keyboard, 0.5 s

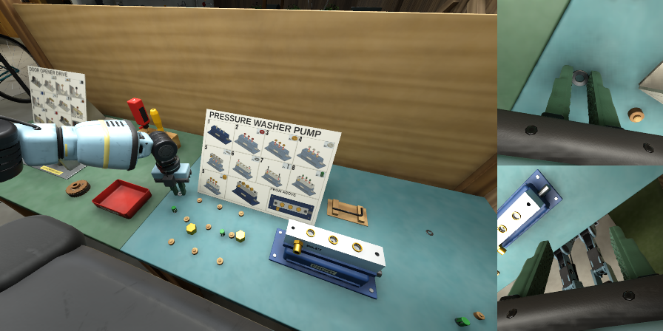R 357 227 78, 0 100 0, 71 0 -71, 62. L -253 535 436, 0 100 0, 100 0 0, 17. Base. Camera 547, 0 68 73, 100 0 0

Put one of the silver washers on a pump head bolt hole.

L> d18 r48 s9 e1 x9
